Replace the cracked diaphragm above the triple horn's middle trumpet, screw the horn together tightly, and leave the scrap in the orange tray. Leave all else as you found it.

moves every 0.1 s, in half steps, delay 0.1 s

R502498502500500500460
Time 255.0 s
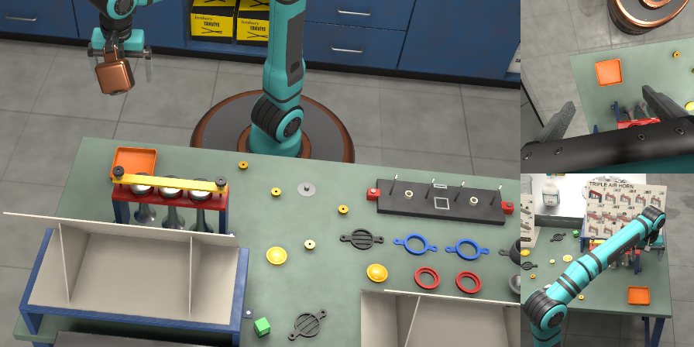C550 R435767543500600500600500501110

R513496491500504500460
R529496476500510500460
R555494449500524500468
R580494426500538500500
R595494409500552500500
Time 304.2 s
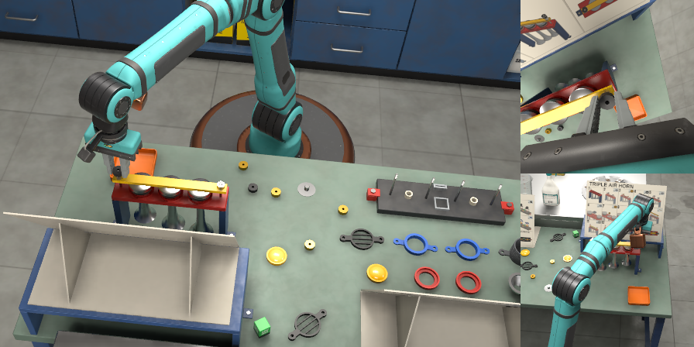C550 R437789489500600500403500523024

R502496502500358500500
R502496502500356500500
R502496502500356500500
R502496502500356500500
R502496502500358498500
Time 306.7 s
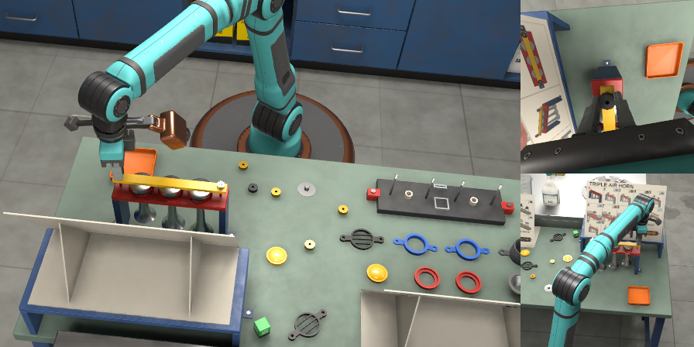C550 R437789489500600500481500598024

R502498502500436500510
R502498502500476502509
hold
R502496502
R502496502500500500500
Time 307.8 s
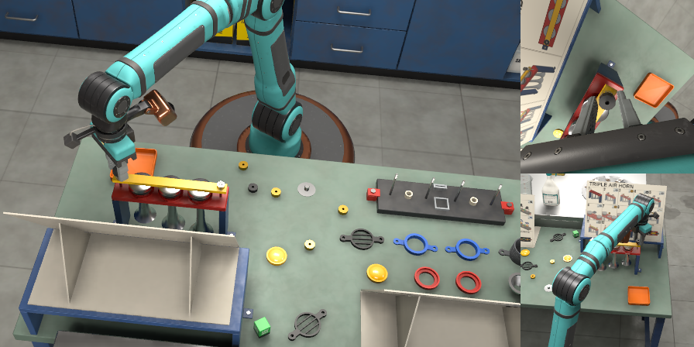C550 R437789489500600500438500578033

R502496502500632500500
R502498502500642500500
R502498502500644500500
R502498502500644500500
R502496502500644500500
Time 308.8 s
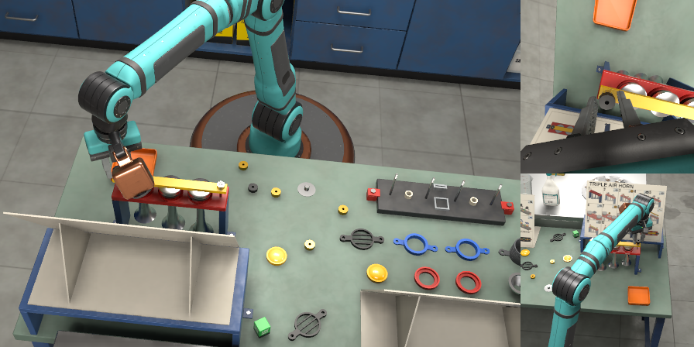C550 R437789489500600500596500528033

R502496502500642500500
R502496502500642502500
R502496502500644502500
R502498502500644502500
R502498502500644502500
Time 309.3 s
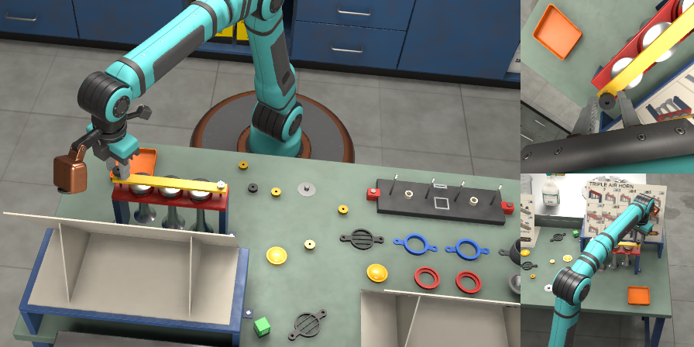C550 R437789489501600500573500432033

R502496502500644502500
R502496502500644502500
R502496502500642500500
R502498502500642500500
R502496502500642500500
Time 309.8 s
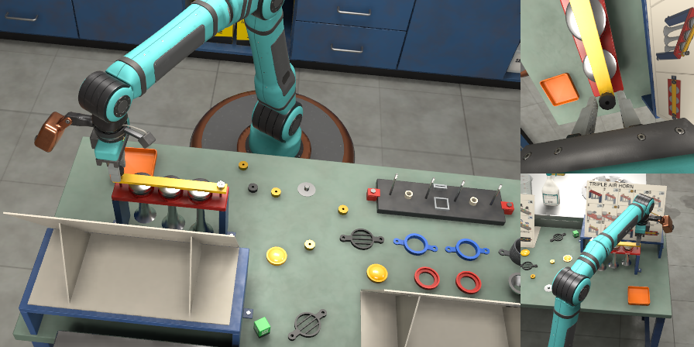C550 R437789489500600499478500402033

R502496502502644500500
R502496502502644500500
R502498502502644500500
R502498502500642500500
R504498502500640500500
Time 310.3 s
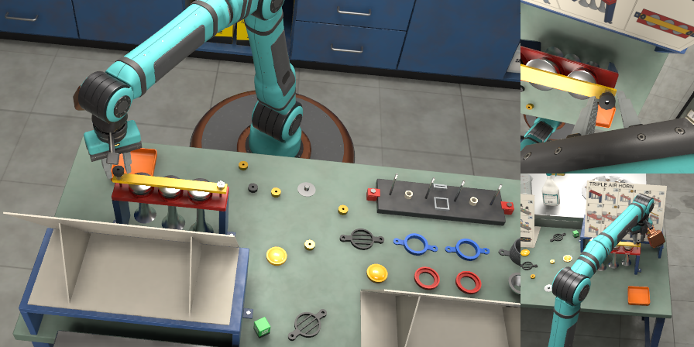C550 R437789489500600500405500469033

R502496502500608500500
R502496502500564500481
hold
hold
hold
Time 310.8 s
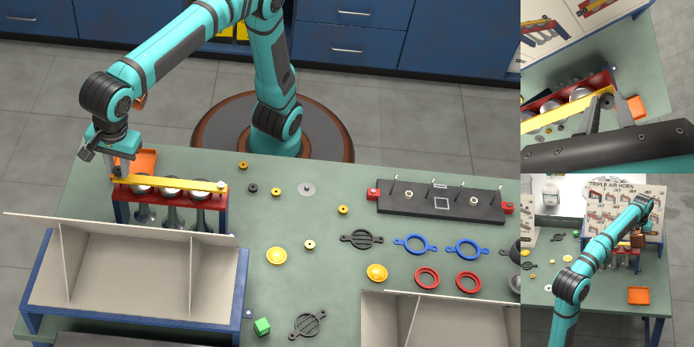C550 R437789489500600500404499527024

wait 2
R502498502500454500500
R502496502500408500500
R502496502500368500500
R502496502500358500500
R502496502500356500500
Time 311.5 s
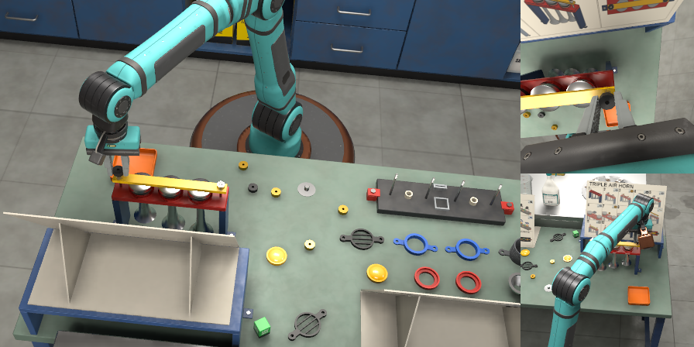C550 R437789489500600500401500487024

R502496502500356500500
R502496502500358500500
R502496502500358500500
R502496502500358500500
R502496502500356500500
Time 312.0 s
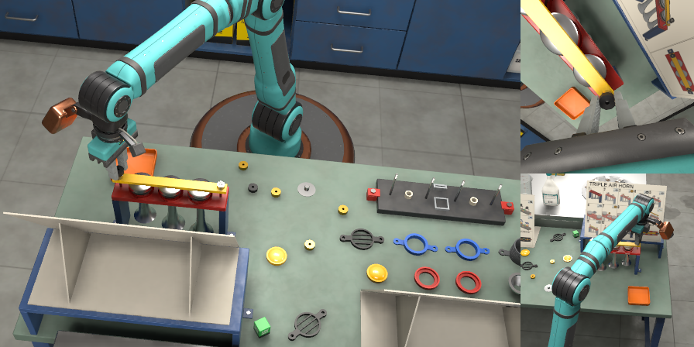C550 R437789489500600500461500408024

R502496502500356500500
R502496502500356500500
R502496502500356500500
R502496502500356500500
R502496502500356500500
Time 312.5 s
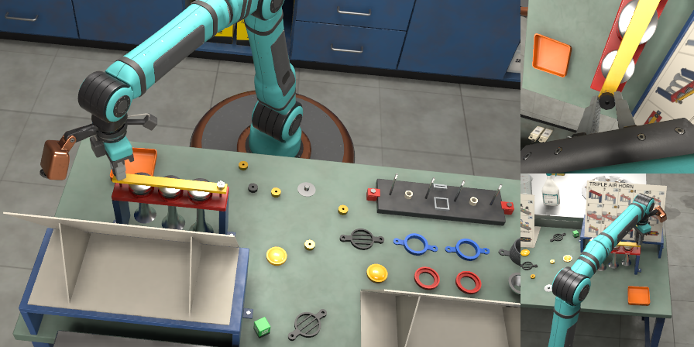C550 R437789489500600500559500419024

R502496502500356500500
R502496502500356500500
R502496502500356500500
R502496502500358500500
R502496502500358500500
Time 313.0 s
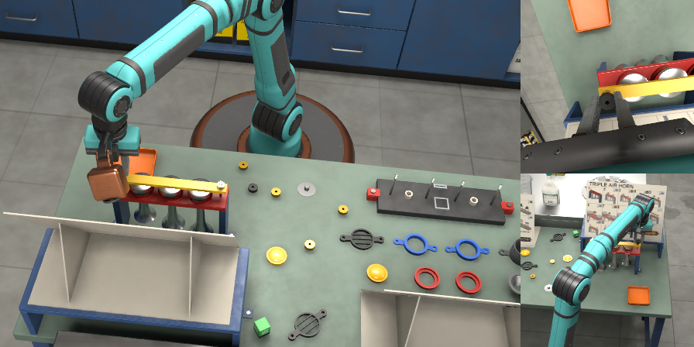C550 R437789489500600500599500511024

R502496502500358500500
R502496502500356500500
R502496502500356500500
R502496502500356500500
R502496502500356500500
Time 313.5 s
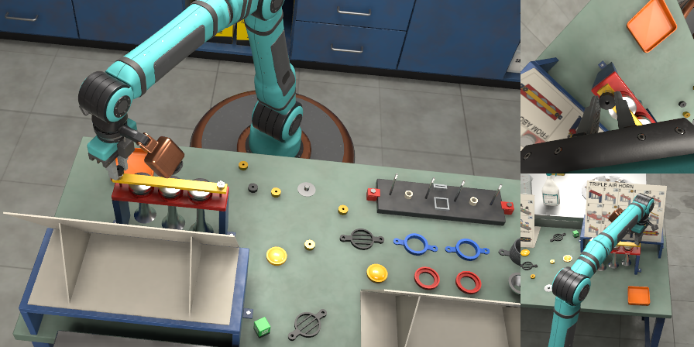C550 R437789489500600500542500591024

R502496502500358500500
R502496502500360500500
R502496502500392500500
R502498502500436500510
hold
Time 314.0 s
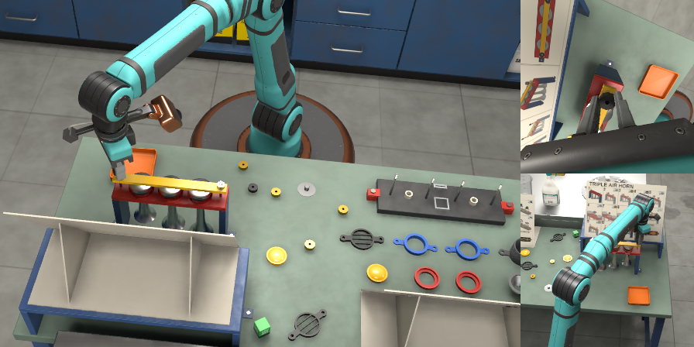C550 R437789489500600500446500584024

hold
hold
R502496502
hold
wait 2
R502498502500546500500
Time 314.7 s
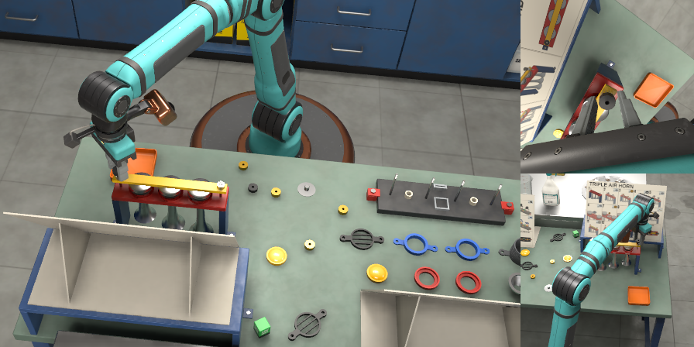C550 R437789489500600500438500578034

R502498502500592500500
R502498502500632500500
R502496502500642500500
R502496502500644500500
R502496502500644500500
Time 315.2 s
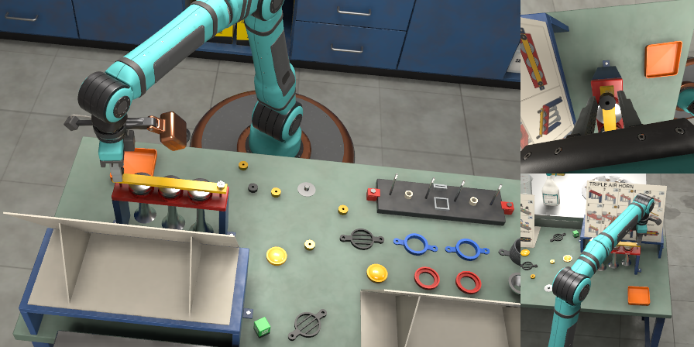C550 R437789489500600501504499600034

R504498502498644500500
R504498502498644502500
R504496502498642502500
R502496502500642500500
R502496502500642500500
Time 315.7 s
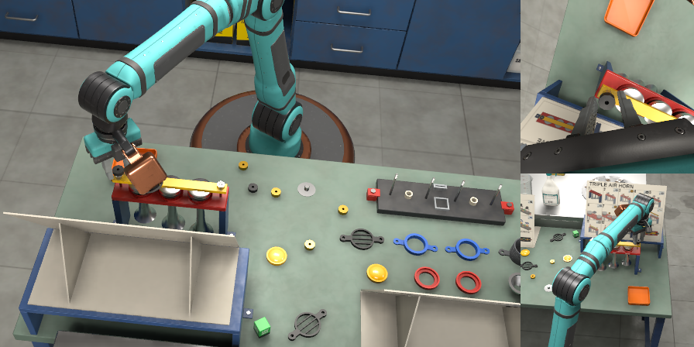C550 R437789489500600500588500548034

R502498502500644500500
R502498502500644502500
R502496502500644502500
R502496502500644502500
R502496502500644502500
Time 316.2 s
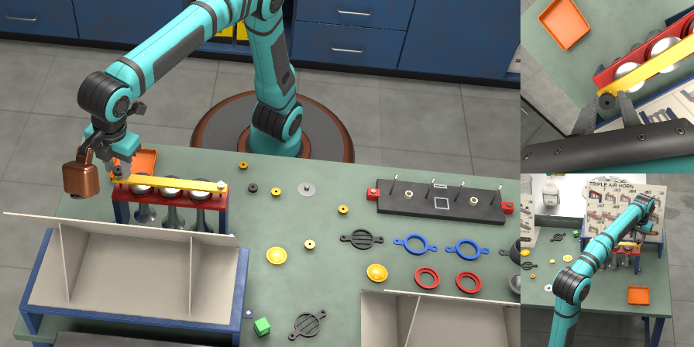C550 R437789489501600500586500448034

R502498502500644502500
R502498502500642502500
R502498502500642502500
R502496502500642500500
R502496502500644500500
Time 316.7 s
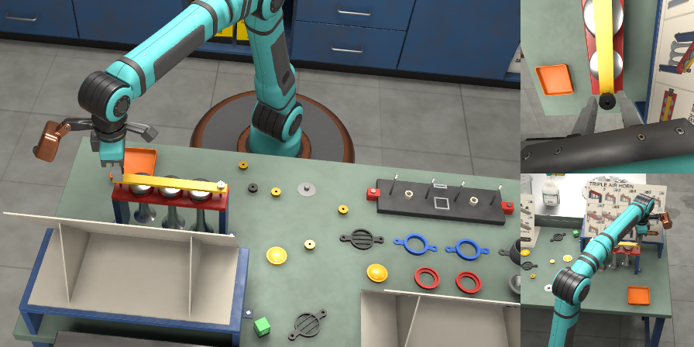C550 R437789489500600500499500400034

R502496502500644500500
R502496502502644500500
R504496502502644500500
R502496502502644500500
R502498502500642500500
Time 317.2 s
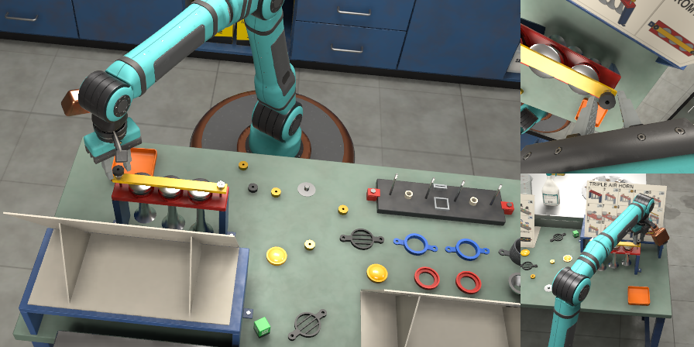C550 R437789489500600500413500450034

R502498502500638500500
R502498502500606500500
R502496502500564500481
hold
hold
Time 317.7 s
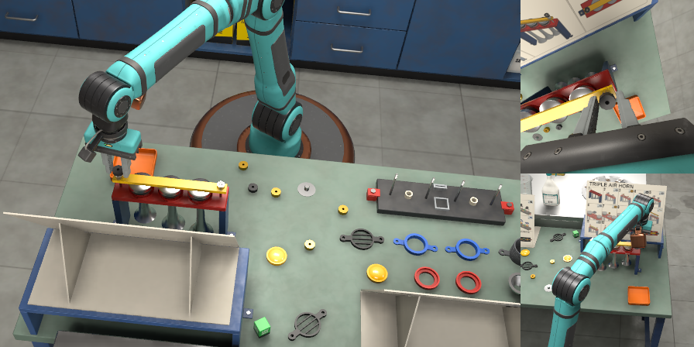C550 R437789489500600500403500526024

hold
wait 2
R502496502500454500500
R502496502500408500500
R502496502500368500500
R502496502500358500500
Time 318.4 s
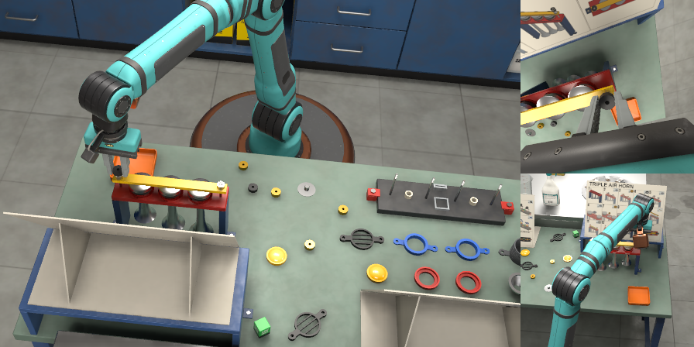C550 R437789489500600500400500507024

R502496502500356500500
R502496502500356500500
R502496502500356500500
R502496502500358500500
R502496502500358500500
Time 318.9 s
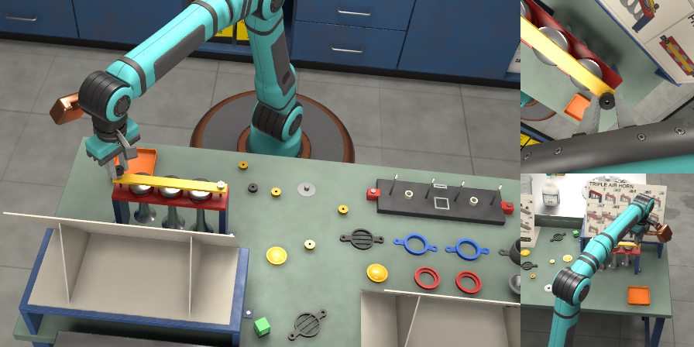C550 R437789489500600500443500418024

R502496502500358500500
R502496502500356500500
R502496502500356500500
R502496502500356500500
R502496502500356500500
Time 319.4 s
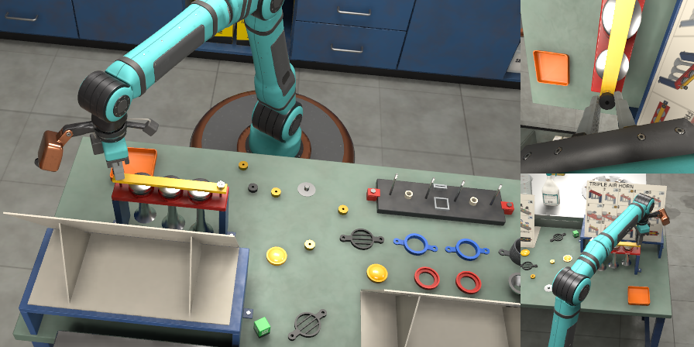C550 R437789489500600500541500409024

R502496502500356500500
R502496502500356500500
R502496502500356500500
R502496502500356500500
R502496502500356500500
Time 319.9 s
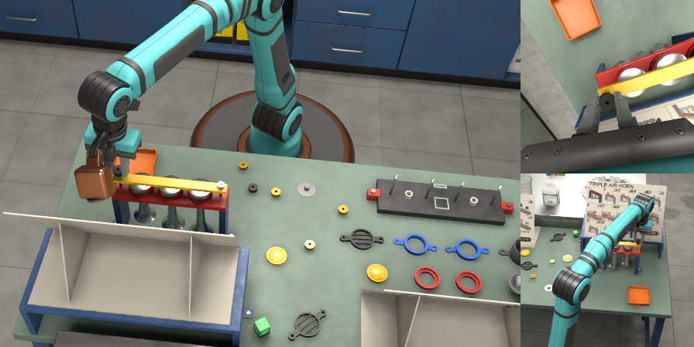C550 R437788489500600500599500490024

R502496502500358500500
R502496502500358500500
R502496502500358500500
R502496502500356498500
R502496502500356498500
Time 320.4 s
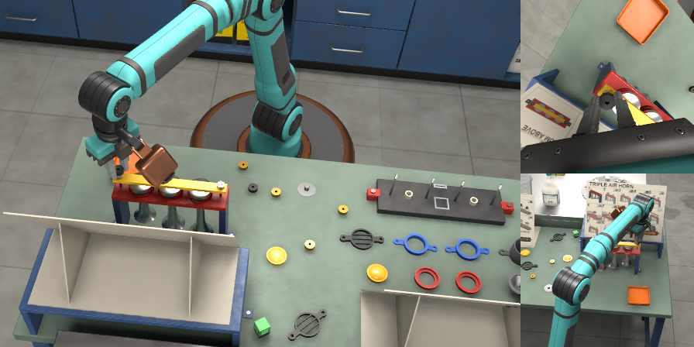C550 R437788489500600500560500580024

R502496502500356498500
R502496502500358500500
R502496502500360500500
R502496502500392500500
R502496502500436500510
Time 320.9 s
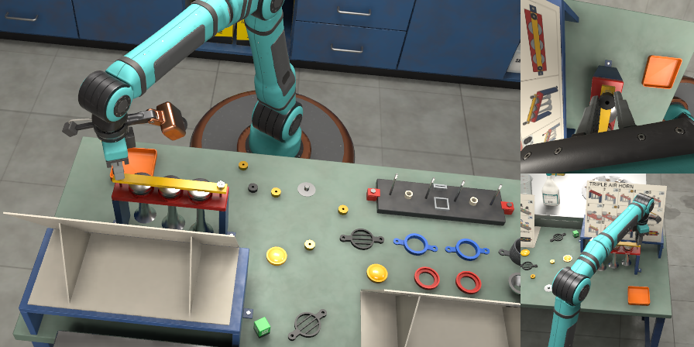C550 R437788489500600500462500592024

R502496502500476500509
hold
R502498502
hold
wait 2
R502496502500546500500
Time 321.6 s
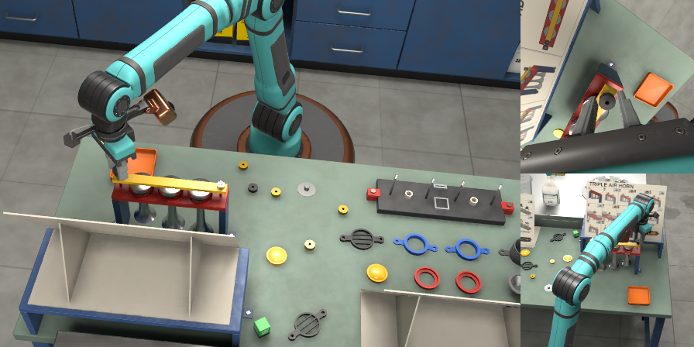C550 R437788489500600500438500578033

R502496502500592500500
R502496502500630500500
R502498502500642500500
R502498502500644500500
R502498502500644500500
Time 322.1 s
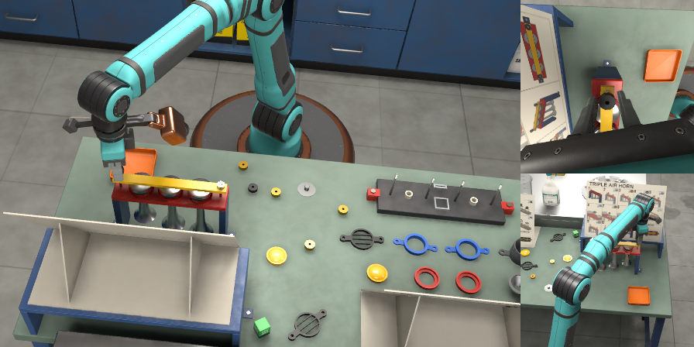C550 R437788489500600501493499600033

R504496502498644500500
R504496502498644502500
R504496502498644502500
R502498502500644502500
R502498502500642500500
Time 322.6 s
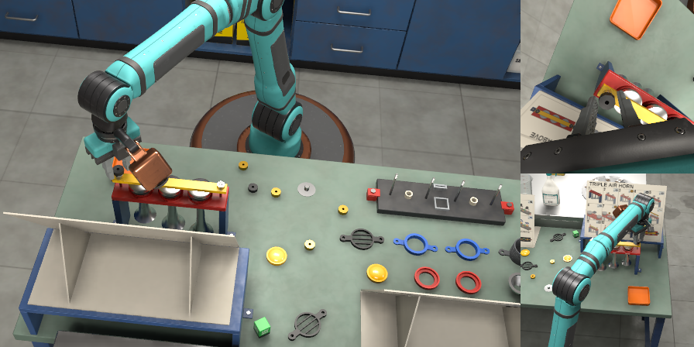C550 R437788489500600500583500556033

R502498502500642500500
R502496502498642500500
R502496502500644502500
R502496502500644502500
R502498502500644502500
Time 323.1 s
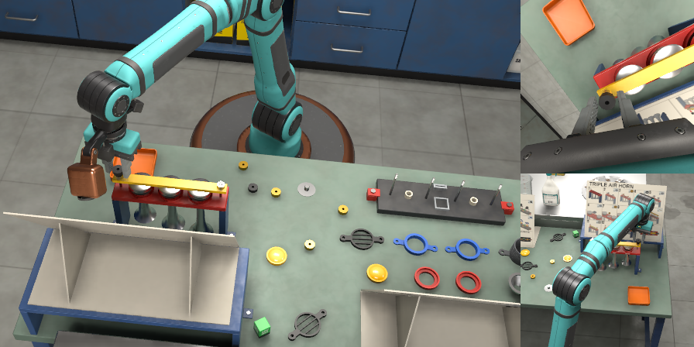C550 R437788489501600500591499458033

R502498502500644502500
R502496502500644502500
R502496502500644500500
R502496502500642500500
R502498502500642500500
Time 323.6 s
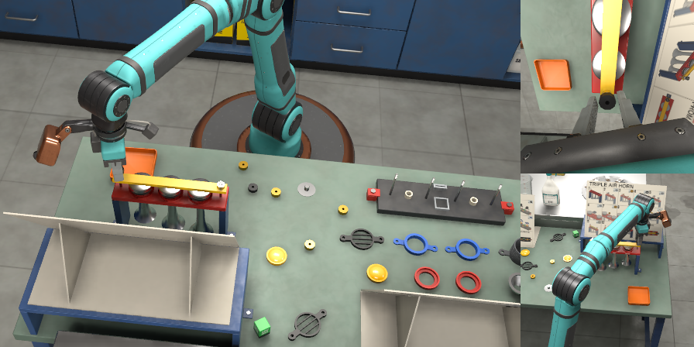C550 R437788489500600500509500400033

R502496502502642500500
R502496502502644500500
R502496502502644500500
R502498502500644500500
R504498502500642500500
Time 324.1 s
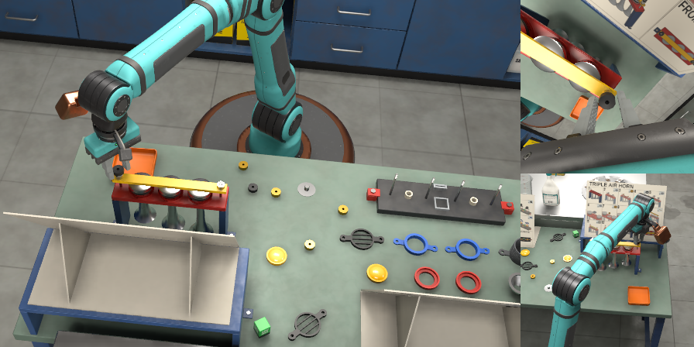C550 R437788489500600500419500441033

R502498502500640500500
R502496502500608500500
R502496502500564500482
hold
hold
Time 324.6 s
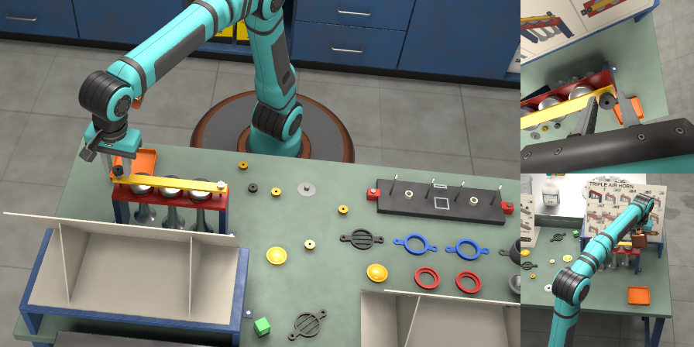C550 R437788489499600500403500525033

hold
hold
hold
R502498502500454498500
R502498502500408498500
R502498502500368500500
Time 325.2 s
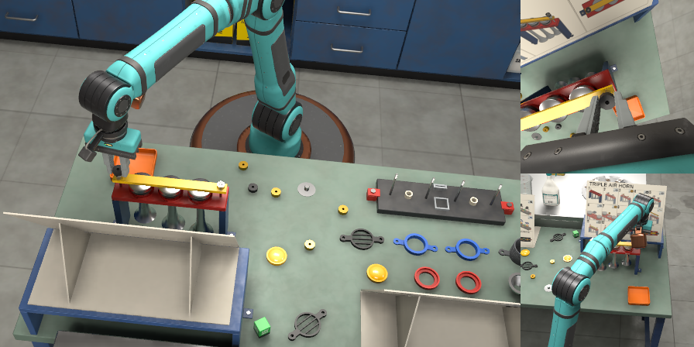C550 R437788489500600500401500516024

R502498502500358500500
R502496502500356500500
R502496502500356500500
R502496502500356500500
R502496502500358500500
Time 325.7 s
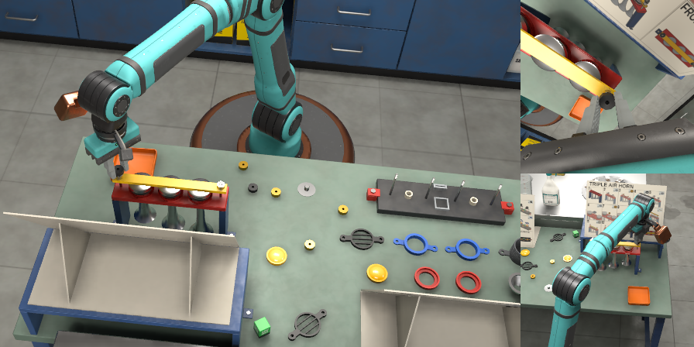C550 R437788489500600500435500424024

R502496502500358500500
R502496502500358500500
R504498502498356500500
R504498502498356500500
R504496502498356500500
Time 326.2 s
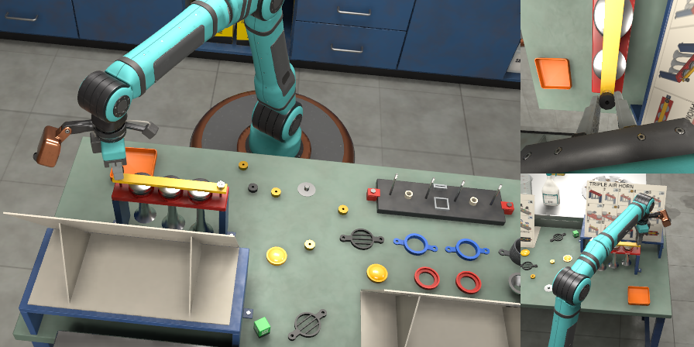C550 R437788489500600500532500405024

R504496502498356500500
R502496502500356500500
R502496502500356500500
R502496502500356500500
R502496502500358500500
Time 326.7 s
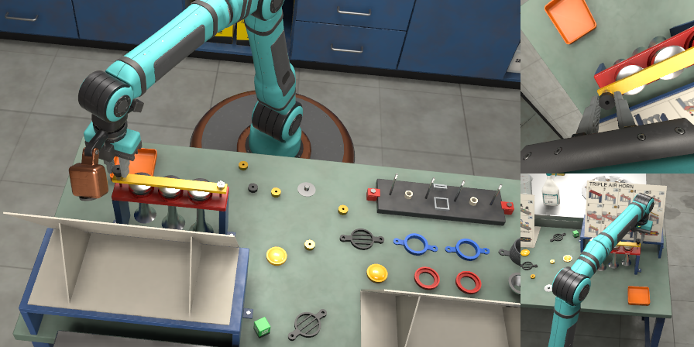C550 R437788489500600500598500479024

R502496502500358498500
R502496502500356498500
R502496502500356498500
R502496502500356500500
R502496502500360500500
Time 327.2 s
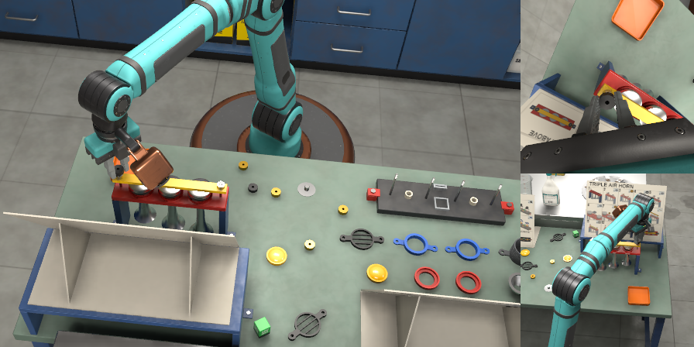C550 R437788489500600500568500574024

R502496502500376500500
R502496502500400500500
R502496502502436500500
R502492502
hold
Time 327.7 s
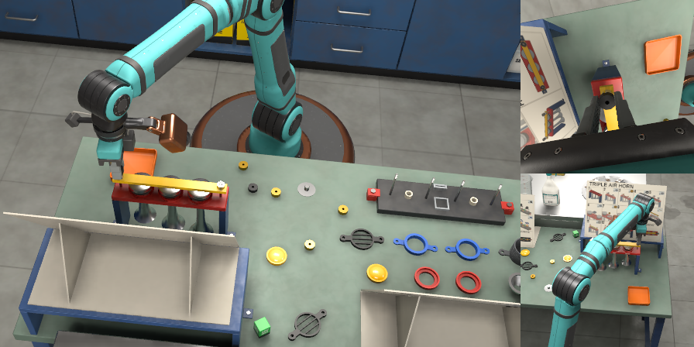C550 R437788489500600500499500600024

R502494502500498500500
hold
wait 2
R504480502
R502462506
R491454520
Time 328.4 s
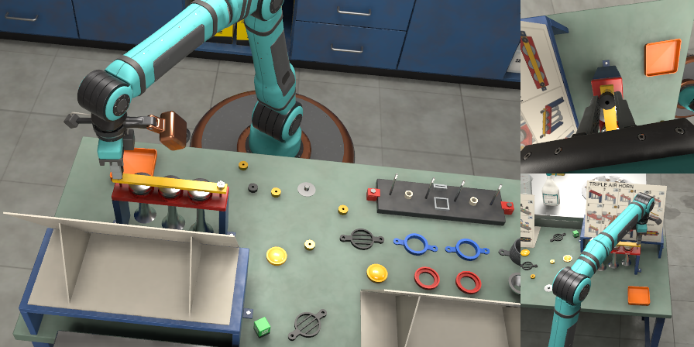C550 R437787489500600500496500600024

R478458539500502500500
R458478566
R445496589500504500500
R436520605500504502500
R434540607500506502500
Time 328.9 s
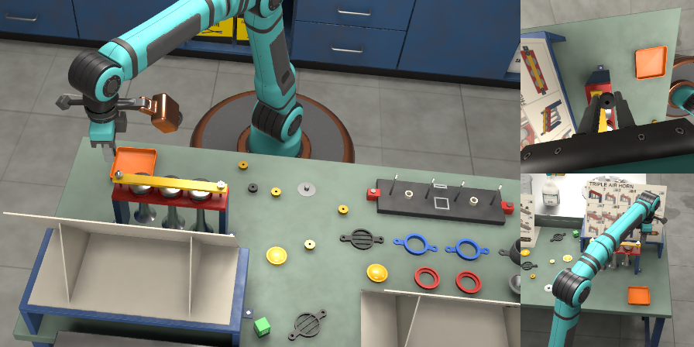C550 R432781497501600500497500600024

R437560601500506502500
R441576593500506500500
R449590583502506500500
R456600574502508500500
R465610562
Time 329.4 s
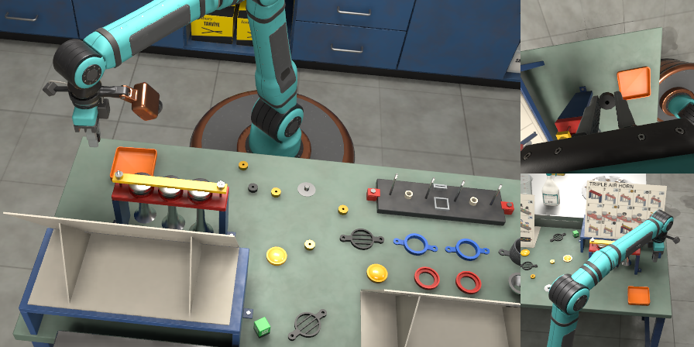C550 R418794517501600500501500600024

R471618553500508502500
R478624541
R482624531500506500500
R487624523500504500500
R493618516500504500500
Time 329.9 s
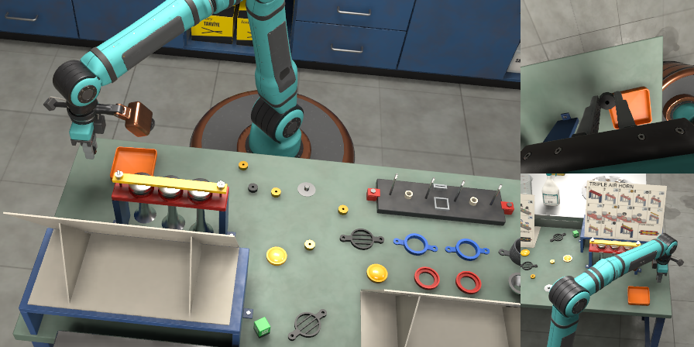C550 R412819528500600500506500600024

R497598512500504500500
R502574506
R502546504
R502526502
hold
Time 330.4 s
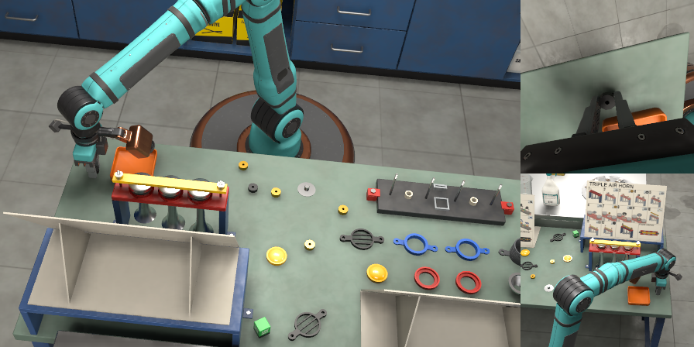C550 R410839530500600501508499600024

R502500502500500500514
hold
hold
hold
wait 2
R502476500
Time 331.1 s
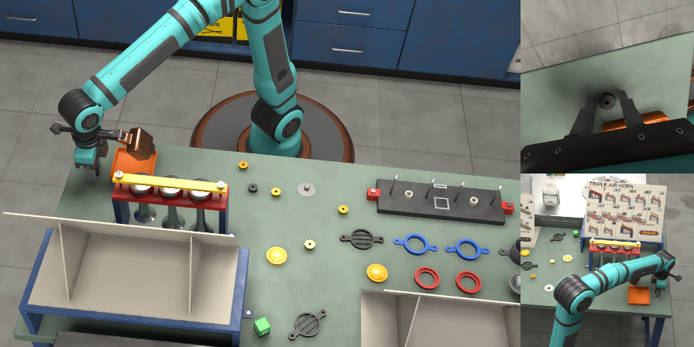C550 R410840530500600501508499600038

R502452500498500500493
R504416498
R506392496
R509374488500500502500
R513370483
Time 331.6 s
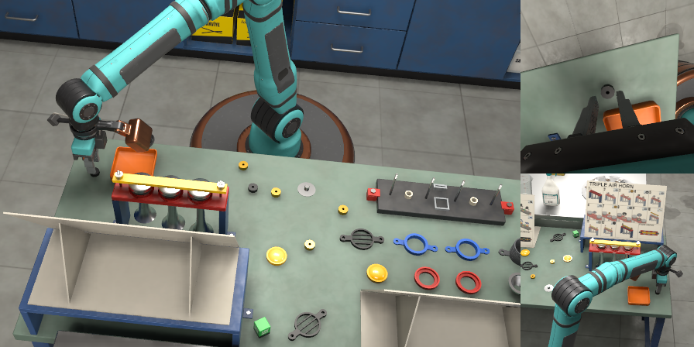C550 R411830529501600500508500600031

R517368475
R522372469
R528376459
R535382452
R543390440
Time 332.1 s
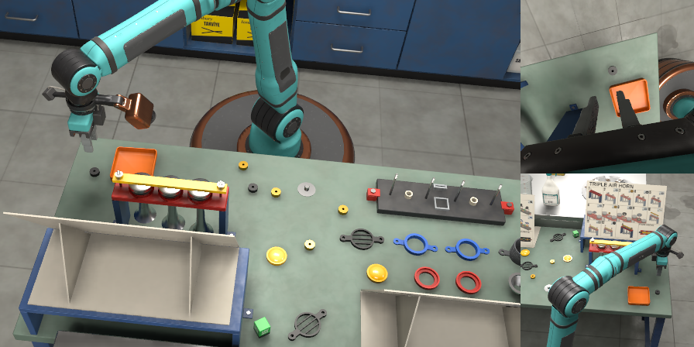C550 R414803524500600500508500600031

R550398429
R557412417
R563428409
R567454399
R570480398
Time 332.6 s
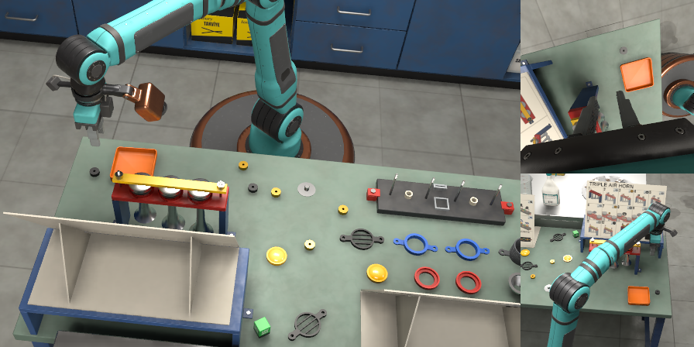C550 R424783509500600500508500600031

R565512403
R556538419
R539556446
R524556471
R510540493
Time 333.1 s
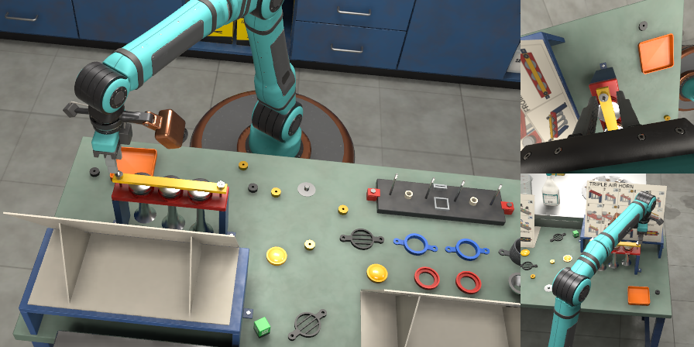C550 R436786490500600501508499600031

R506522500
R502508502
hold
hold
hold
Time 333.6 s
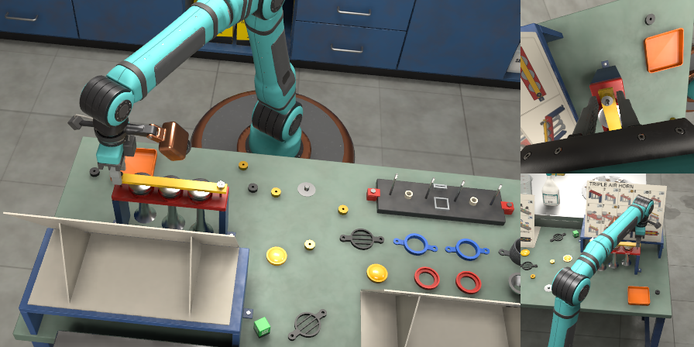C550 R437792489500600500508500600031

R504498502500500500479
hold
hold
R502496502
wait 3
R502496502500500500493
hold
